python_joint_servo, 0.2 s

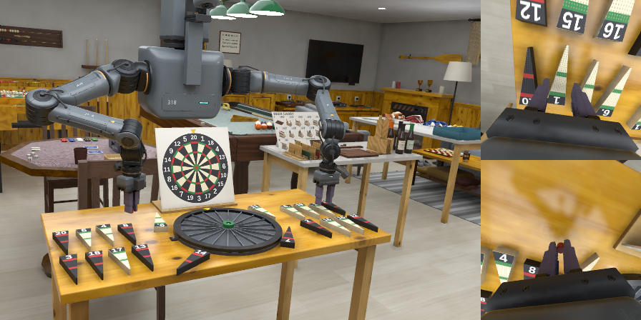R joints 54 65 -86 133 -78 -31 125, 261 -272 44, 0 0 -100, -50 87 -1, 15. L joints 93 68 -122 97 -61 -2 -62, 419 459 53, 0 0 -100, 1 -100 0, 43. Torso joints 765. Base. Camera 1705 -656 586, -85 48 -23, 47 88 7
right.servo_j([0.939, 1.130, -1.509, 2.321, -1.359, -0.546, 2.174])
right.gripper.move(0.015)
left.servo_j([1.625, 1.196, -2.131, 1.685, -1.064, -0.032, -1.090])
left.gripper.move(0.043)
torso.move(0.765)
base.move(0.000, 0.000, 0.000)

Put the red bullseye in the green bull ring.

right.servo_j([1.057, 1.065, -1.583, 2.322, -1.391, -0.500, 2.237])
right.gripper.move(0.008)
left.servo_j([1.625, 1.195, -2.131, 1.684, -1.064, -0.032, -1.091])
